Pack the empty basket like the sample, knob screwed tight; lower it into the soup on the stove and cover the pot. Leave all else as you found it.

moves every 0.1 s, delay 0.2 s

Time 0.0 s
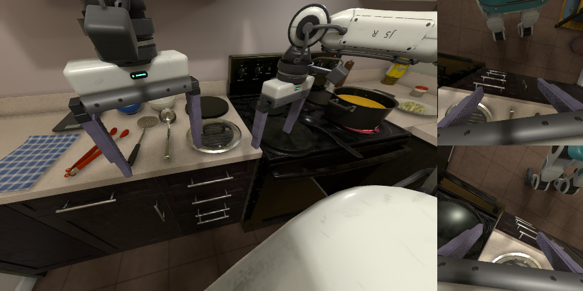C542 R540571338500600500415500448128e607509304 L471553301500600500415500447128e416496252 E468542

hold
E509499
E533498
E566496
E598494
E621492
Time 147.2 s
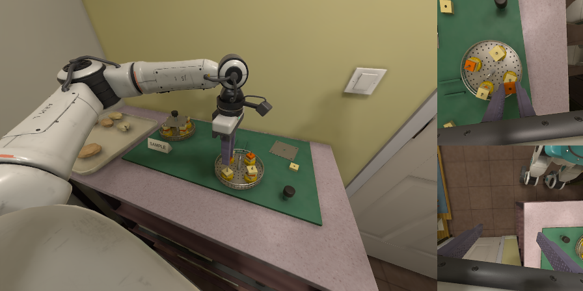C539 R604544259500600500415500553128e610496187 L506585337500600500460500408024e431524333 E532539

hold
L500502500
L500507501
L499511501
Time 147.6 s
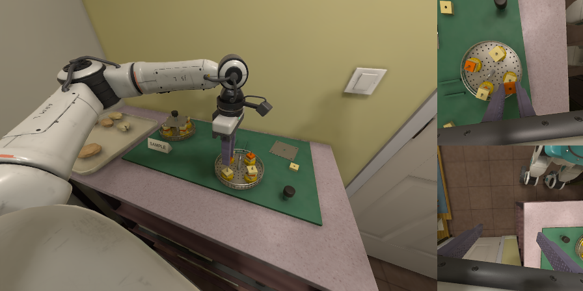C539 R604544259500600500415500553128e610496187 L506586337500600500460500408024e431524333 E532539

L499512500
L500518500
L500528500
L499533500
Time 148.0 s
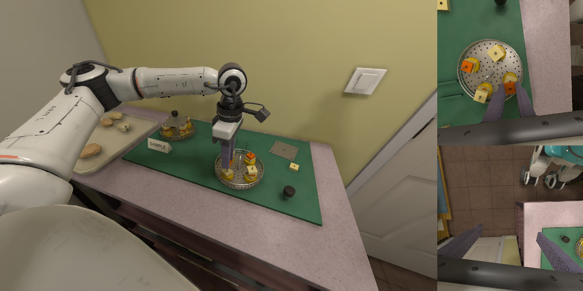C539 R604544259500600500415500553128e611496187 L506591337501600500460501408024e431526333 E532539

L499528500
hold
L499505500
L499503500
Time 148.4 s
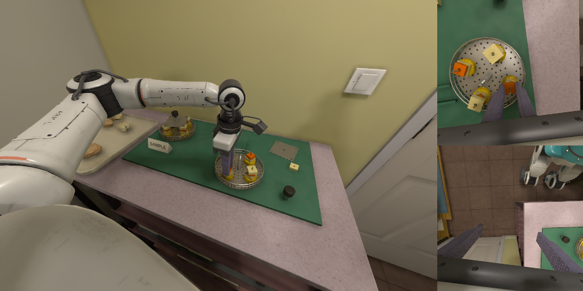C539 R604544259500600500415500553128e611496187 L506598337501600501460501408024e431530334 E532539

hold
hold
L499502500500500501510
L499502500500500501509
hold
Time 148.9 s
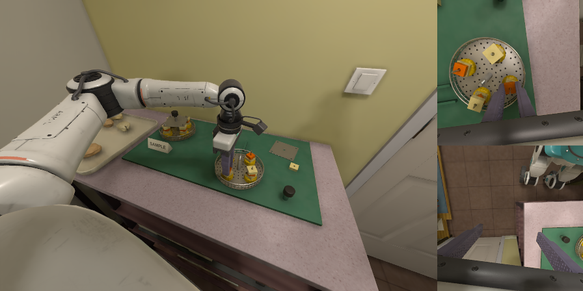C539 R604544259500600500415500553128e610496187 L506598337500600501460501408024e431530334 E532539

hold
L500499500
L500490500
L500479502
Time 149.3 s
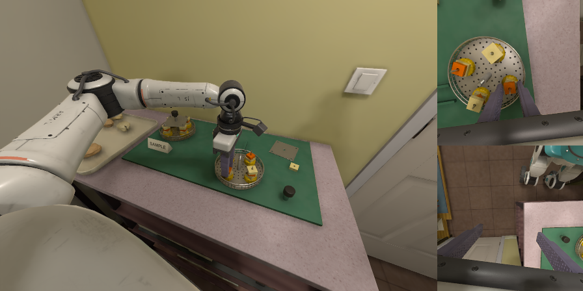C539 R604544259500600500415500553128e610496187 L506598337500600500460500408033e431530333 E532539

L498469509501504500500
L497466518502509501500
L495479527503514503500e505489499
L494495533504517503500e505495500
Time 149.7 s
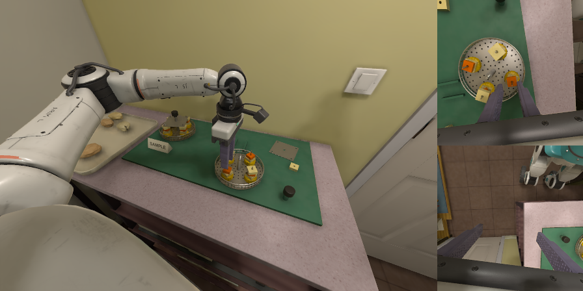C539 R604544259500600500415500553128e610496187 L505588340500600502456501410033e431527333 E532539

L494504537505518503500e501500500
L494507537505518503500
L494508536505518503500
L494509536505518502500
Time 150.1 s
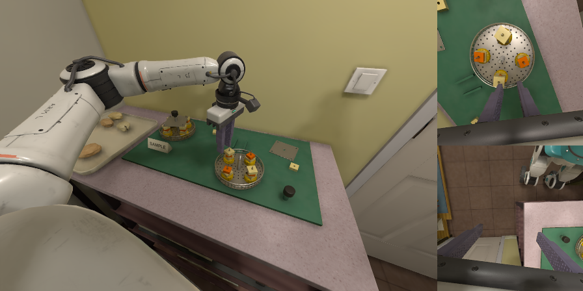C539 R604544259500600500415500553128e610496187 L503586356496600509432504427033e432524333 E532539

L494509536505518502500
L494508537505518503500
L495508536506518503500
L495508536506518503500
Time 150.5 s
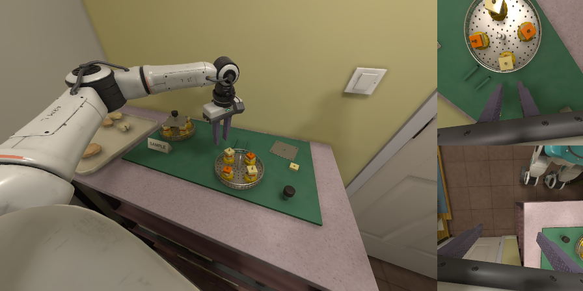C539 R604544259500600500415500553128e610496187 L500590373496599517415505448033e433527333 E532539

L494508536505518503500
L495508536505518502500
L495508536505518502500
L495508536505518503500
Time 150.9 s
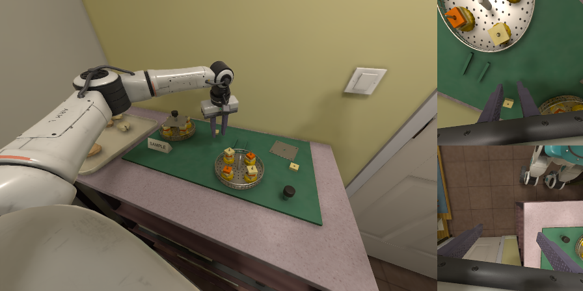C539 R604544259500600500415500553128e610496187 L498593387498597524405505471033e434528334 E532539

L496507536505518503500
L496507535505518503500
L496506529505515502500
L497505522504511501500
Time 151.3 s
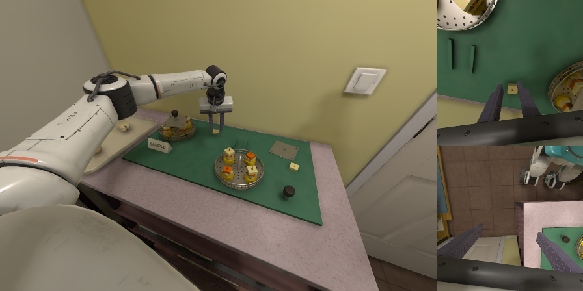C539 R604544259500600500415500553128e610496187 L496597405502595531400501501033e438532334 E532539

L498502512502506501500
hold
hold
L500500500
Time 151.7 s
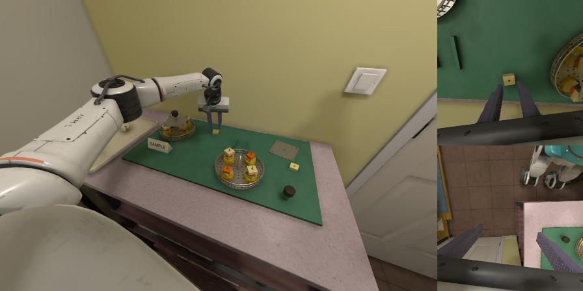C539 R604544259500600500415500553128e610496187 L496598411504594534401500512033e440533335 E532539

L500500500501500500509
hold
L500500500
hold
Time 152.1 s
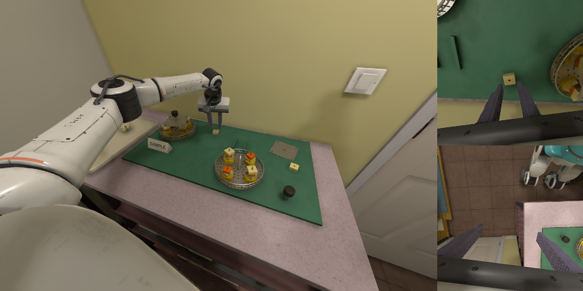C539 R604544259500600500415500553128e610496187 L496598411504594535401500512042e439533335 E532539

L500502500
L500508501
L500515501
L501517501500500499500
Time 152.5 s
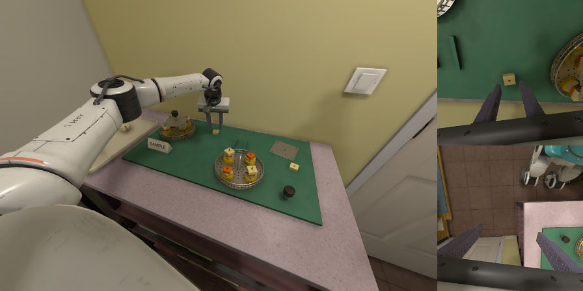C539 R604544259500600500415500553128e610496187 L496600411504594535401500512042e439534335 E532539

L501516500
L500509500
hold
hold
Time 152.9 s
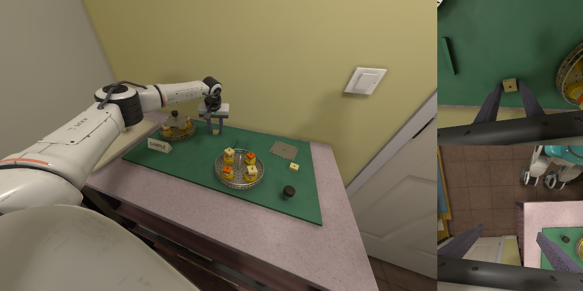C539 R604544259500600500415500553128e610496187 L496606411505594535401500512042e440537335 E532539

L500500500
L500500500500500500484
hold
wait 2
L500499500
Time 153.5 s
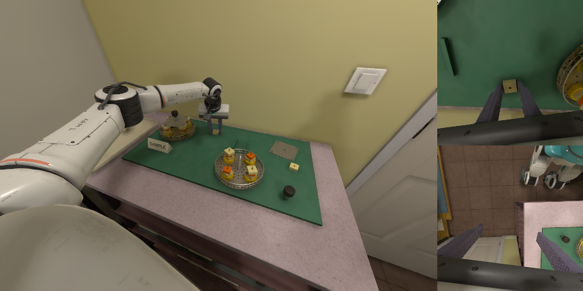C539 R604544259500600500415500553128e610496187 L496606411505594535401500512029e439537335 E532539

L500492498
L501484493500499500495
L503480479500496500500
L505479465500493500500
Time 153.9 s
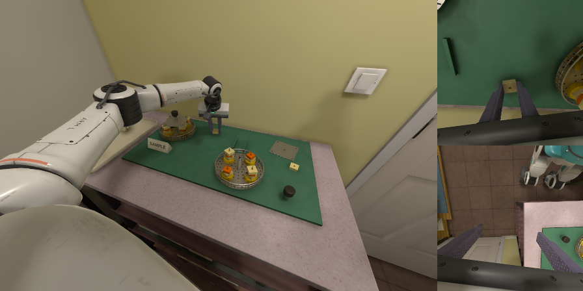C539 R604544259500600500415500553128e610496187 L496603409505594535401501512029e438535335 E532539

L506481457499491501500e485484496
L507484454499491501500
L507485453499491500500
L507485452499490500500
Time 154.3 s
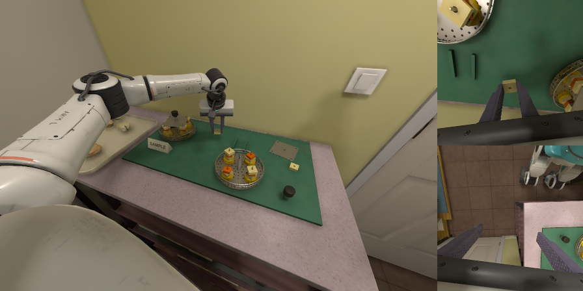C539 R604544259500600500415500553128e610496187 L498594392500593536400500500029e432529333 E532539

L507485452499490500500
L507485452499491500500
L507485452499491500500
L508485452498490501500
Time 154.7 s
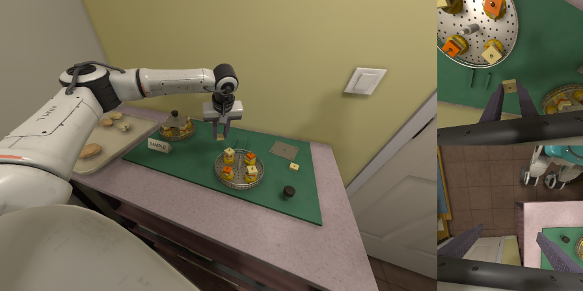C539 R604544259500600500415500553128e610496187 L501588374496593535401501487029e430526333 E532539

L508485452498490501500
L508486452499491500500e515486499
L507491453499491500500e515488499
L506499457499492500500e519492499
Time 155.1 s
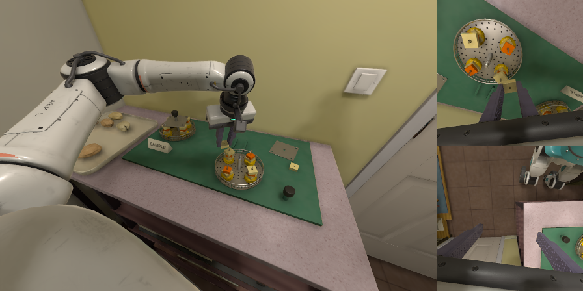C539 R604544259500600500415500553128e610496187 L504581350490594534404500471029e435520332 E532539

L505509472499495500500
L502515488499497500500
L500511497
L500504500
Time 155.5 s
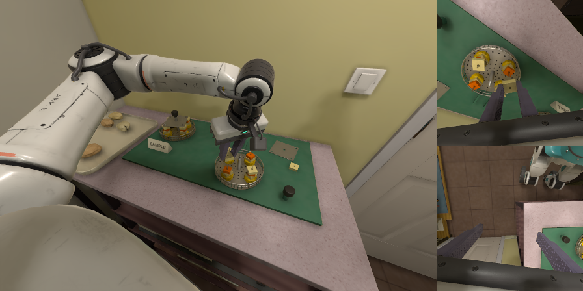C539 R604544259500600500415500553128e610496187 L506582338488594532407500464029e440518332 E532539

hold
hold
L501505500
L501510500
L501512500
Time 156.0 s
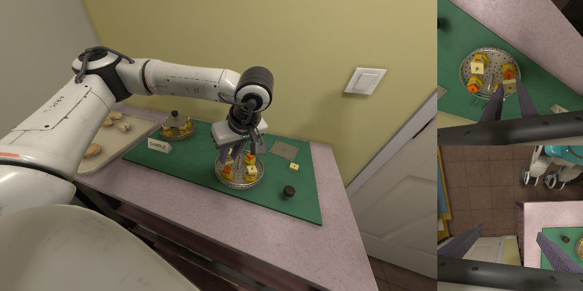C539 R604544259500600500415500553128e610496187 L506585337488594532407500463029e441520333 E532539

L500514500
L500519500
L500525500
L500526500
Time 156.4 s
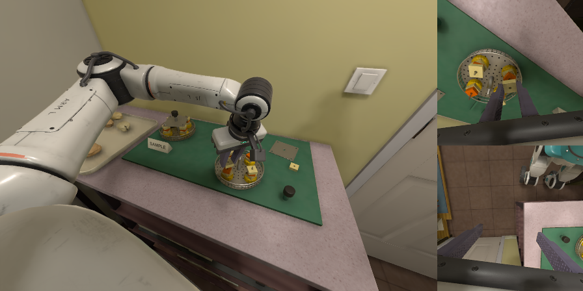C539 R604544259500600500415500553128e610496187 L506590338487594532407500463029e442522333 E532539

L500519500
L500510500
L500504500
L500503500
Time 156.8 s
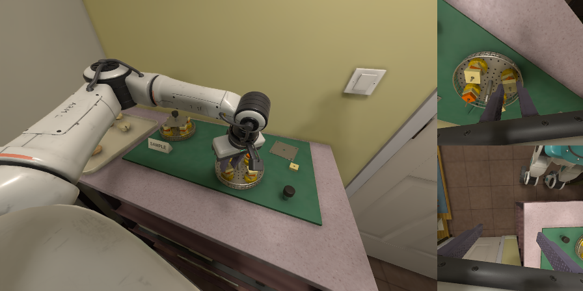C538 R604544259500600500415500553128e611497187 L506594338487593533407501463029e442524334 E532539

hold
hold
L500503500499500500510
L500503500499500500509
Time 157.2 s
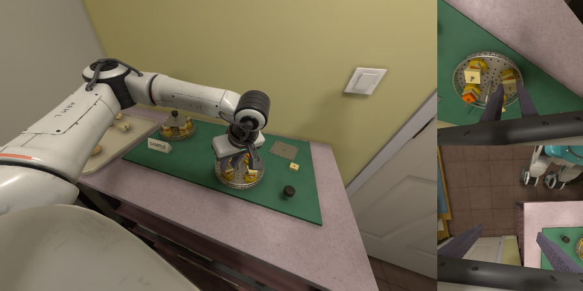C539 R604544259500600500415500553128e611496187 L506594338487594532407500463029e442524334 E532539

hold
L500501501500500500500
L500496501
L500489502
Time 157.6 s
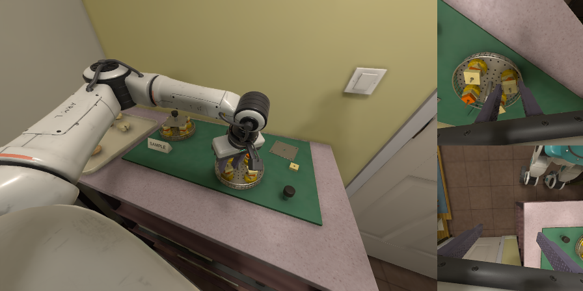C539 R604544259500600500415500553128e610496187 L506595337487594532407500463039e442524334 E532539

L498483509
L495478521
L492476531
L491478537
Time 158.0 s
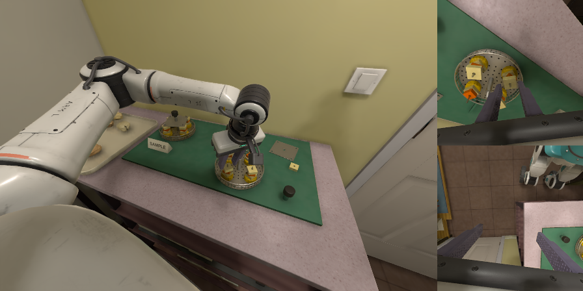C539 R604544259500600500415500553128e610496187 L505589341487594532407500463038e439522333 E532539

L490480539
L491481538
L492484532
L495489523
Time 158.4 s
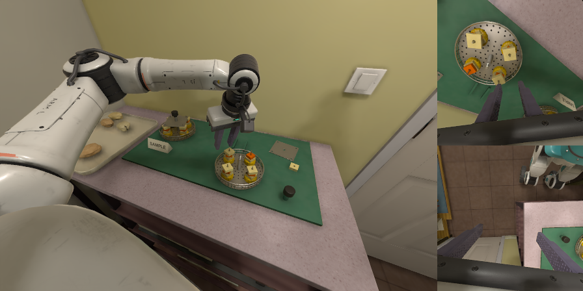C539 R604544259500600500415500553128e610496187 L501580357487594531407500463038e435520332 E532539

L497494513
hold
hold
hold
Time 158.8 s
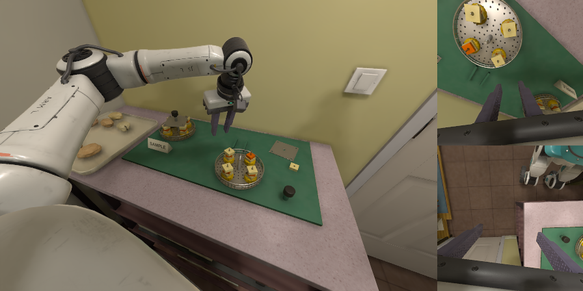C539 R604544259500600500415500553128e610496187 L499576365487594531407500463038e434519332 E532539

hold
L500500500 B500500499
B500500492
B500500479
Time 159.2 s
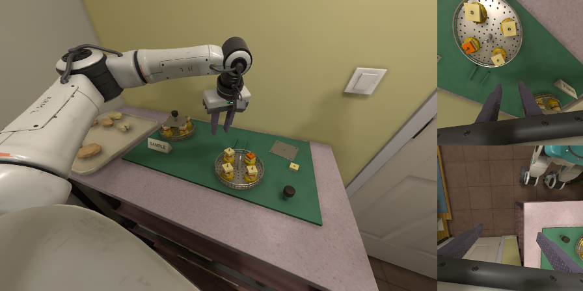C539 R604544259500600500415500553128e610496187 L500576365487594532407500463038e434519332 E532539

L501500500 B500500463
R501500499 L502500499 B500500450
R501500498 L502500499 B500500440
B500500434
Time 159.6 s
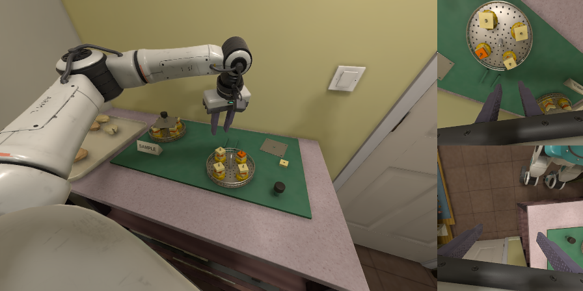C539 R604544259500600500415500553128e611496189 L500576365488594532407500463038e432519331 E532539

L501500500 B500500430
L501500500500501500500 B500500430
L500500500 B500500434
B500500442
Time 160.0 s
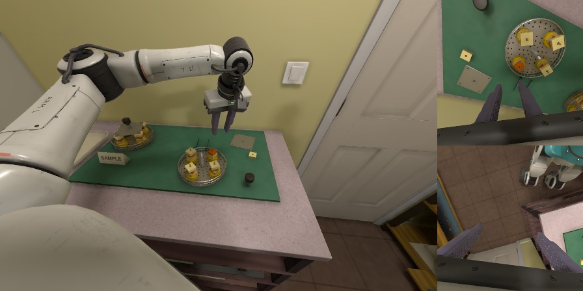C539 R605544259500600500415500553128e610497186 L500576365487594532407500463038e435519332 E532539

B500500452
L499500500 B500500464
B500500478
R499500501 L498500501
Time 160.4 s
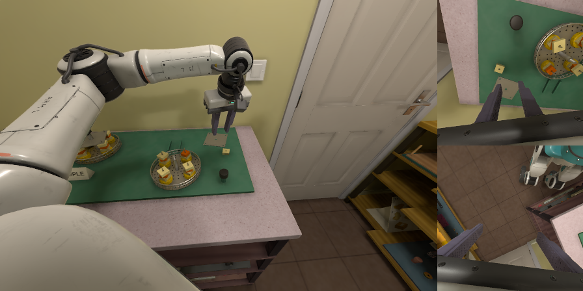C539 R605544259500600500415500553128e610497186 L500576365487594532407500464038e435519332 E532539

R499500502 L498500501500499500500
hold
hold
hold
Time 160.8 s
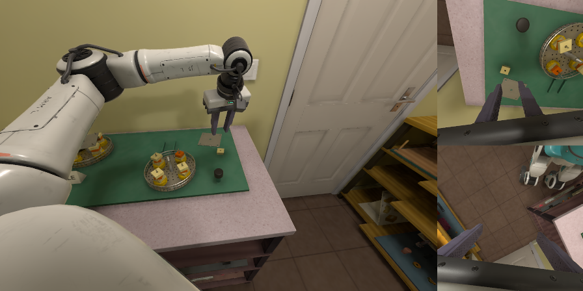C539 R604544259500600500415500553128e611496187 L500576365487594532407500463038e435519332 E532539

hold
hold
L500495501499502500504
L501492502497504500500
L501502504495507499500
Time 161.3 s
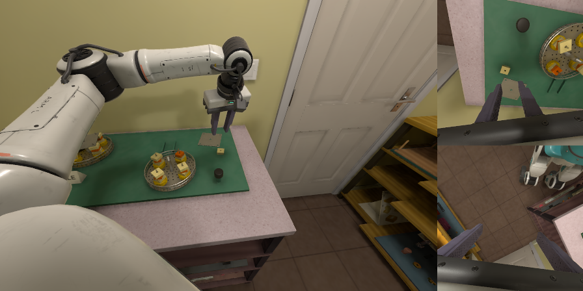C539 R604544259500600500415500553128e610496187 L500575366487594531407499464038e434519332 E532539

L501516505492511498500
L501525506491513498500
L502527507491513499500
L502528506491513499500
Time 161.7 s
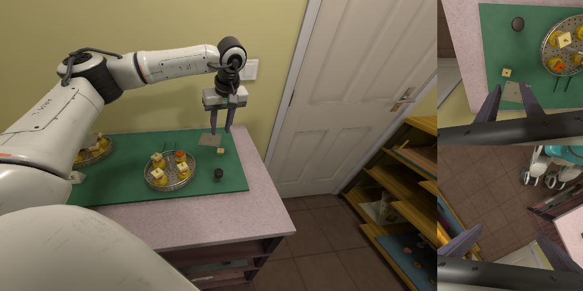C539 R604544259500600500415500553128e611496187 L500580368493597522402498479042e433522332 E532539

L502528506490513498500
L501528506490513498500
L501527505491513499500
L501522505493511499500
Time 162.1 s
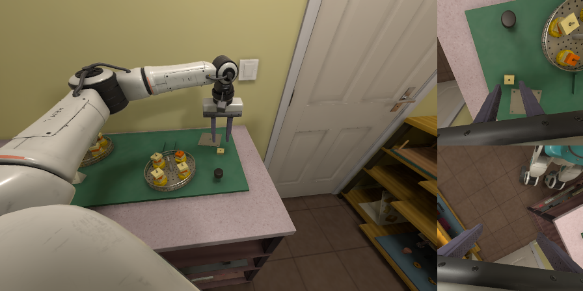C539 R604544259500600500415500553128e611496187 L501592370498600508400498499042e434529334 E532539

L501515504495508499500
L500508502498504499500
hold
hold
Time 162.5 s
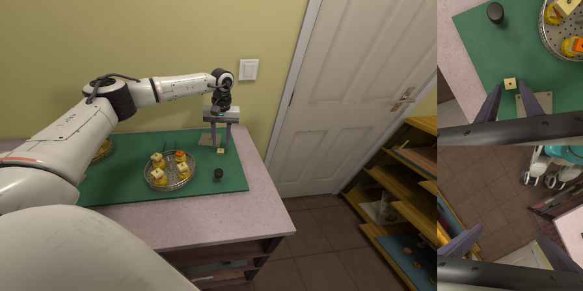C539 R604544259500600500415500553128e610496187 L501600372500600500401500511042e436533334 E532539

L500499500500500500500
hold
L500501500
L500507500
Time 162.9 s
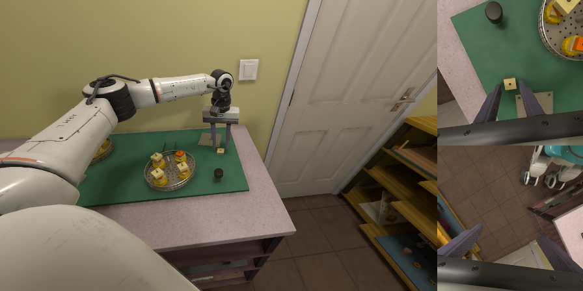C539 R604544259500600500415500553128e610496187 L501600372500600500401500512042e436533334 E532539

L500514500
L500517500
L500516500
L500509500
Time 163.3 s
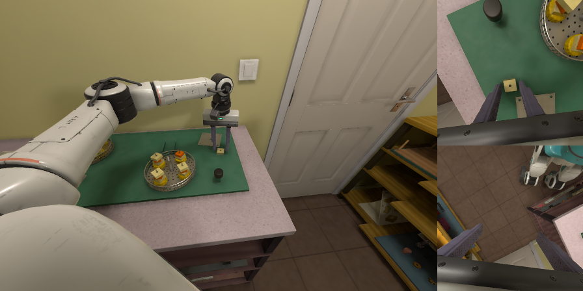C539 R604544259500600500415500553128e610496187 L501604372500600500401500511042e436534334 E532539

L500503500
hold
hold
L500500500500500500484
hold
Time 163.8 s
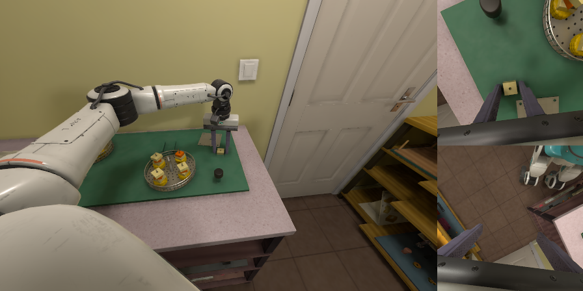C539 R604544259500600500415500553128e610496187 L501607372500600500401500511042e436536335 E532539

hold
hold
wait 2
L500498500
L499491500500500500496
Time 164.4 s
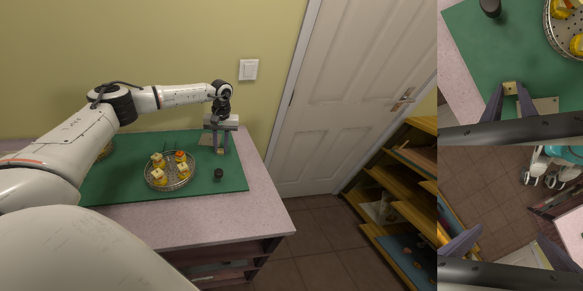C539 R604544259500600500415500553128e610496187 L501607372500600500401500511029e436536335 E532539

L497482499500499500500
L488472496500496500500
L477466492500493500500
L465472488500489500500
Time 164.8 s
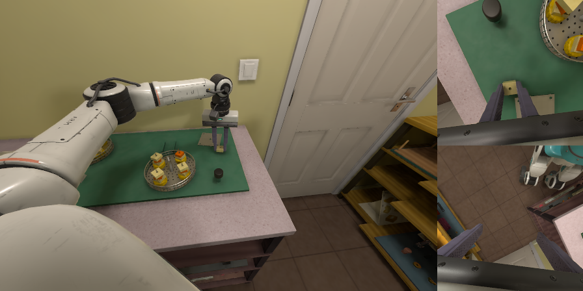C539 R604544259500600500415500553128e610496187 L500602371500600500401500510029e435535334 E532539

L457482485499486501500e459491488
L453488483499485501500
L453490483499485500500
L454490484499486500500
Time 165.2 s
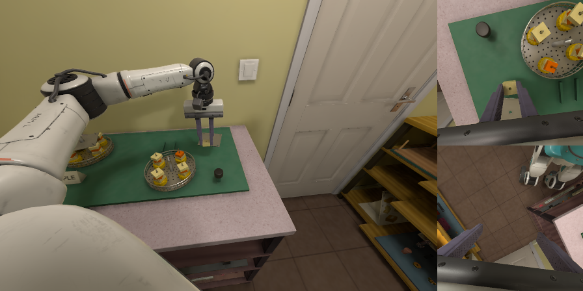C539 R604544259500600500415500553128e610496187 L481590365500600501401500489029e415529329 E532539

L456490485499486500500
L466493488499489501500
L478496492499493501500
L490498497
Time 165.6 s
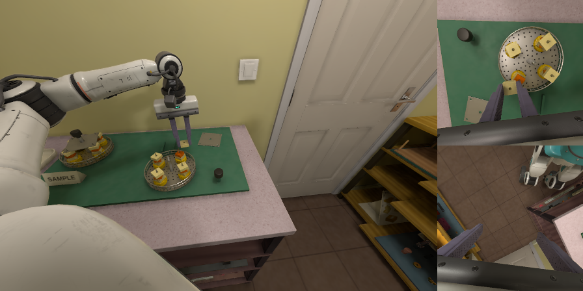C539 R604544259500600500415500553128e611496187 L463586359501600500405501470029e399531321 E532539

L497499499500499500500
hold
hold
L500505501
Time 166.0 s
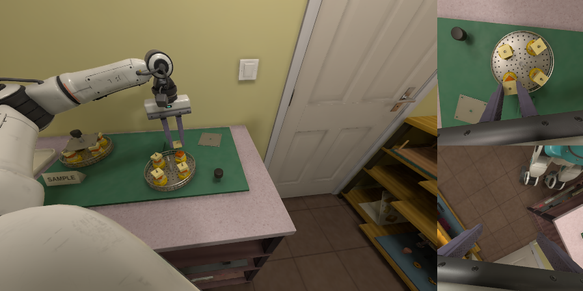C539 R604544259500600500415500553128e610496187 L460585358500600500406500467029e397531319 E532539

L501509501
L500512501
L500514500
L500520500
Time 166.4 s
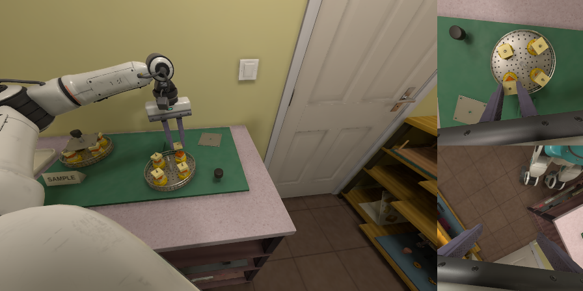C539 R604544259500600500415500553128e610496187 L460589358500600500406500467029e397532319 E532539

L500525500
L500525501
L500518501
L500509501
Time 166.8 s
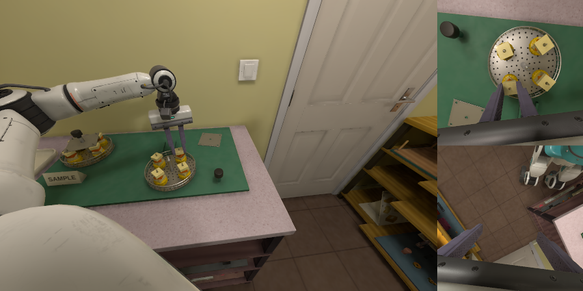C539 R604544259500600500415500553128e610496187 L460595359500600500406500467029e396534319 E532539

L500504501
L500503501
hold
hold
